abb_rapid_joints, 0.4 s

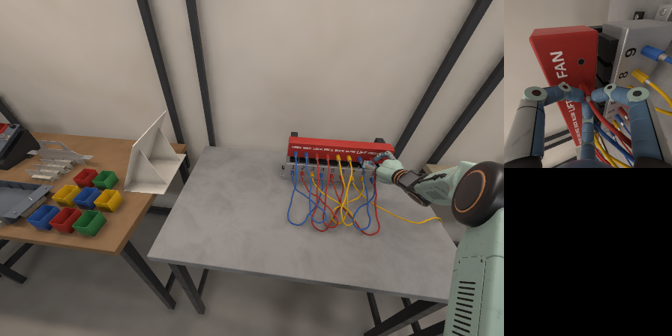R joints 22 50 80 -61 -41 -102, 767 -169 1030, 91 23 -34, -41 50 -76, 11, tips 0 -15 131, 12 8 132, -10 6 132. Torso joints 305. Base. Camera 53 222 1565, 75 11 -66, 14 -99 0
MoveAbsJ [22.3,50.0,80.3,-61.2,-40.9,-102.1], vmax, fine, tool0;
g_MoveTo 11.2;
Set_thumb [0.0,-15.3,131.4];
Set_index [11.7,7.6,132.5];
Set_middle [-10.0,5.6,131.7];
Set_torso [304.7];
Set_base [0.0,0.0,0.0];

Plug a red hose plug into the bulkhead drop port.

MoveAbsJ [22.5,49.4,81.7,-60.5,-41.5,-103.2], vmax, fine, tool0;
g_MoveTo 0.0;
Set_thumb [0.0,-11.2,129.0];
Set_index [2.7,1.8,127.1];
Set_middle [-1.6,1.3,127.4];
Set_base [-0.1,0.1,0.0];
